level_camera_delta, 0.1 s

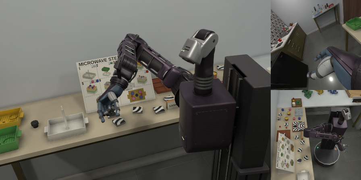R -125 496 691, 19 44 -88, -93 37 -1, 27, tips 13 12 106, 13 65 107, 5 37 61, -9 34 54, -18 33 49. Base. Camera 853, -4 50 86, 100 8 0

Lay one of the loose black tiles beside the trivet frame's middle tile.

R478525537486505473507t499490499i500511499m500500501r500500501l500500501 B500500500
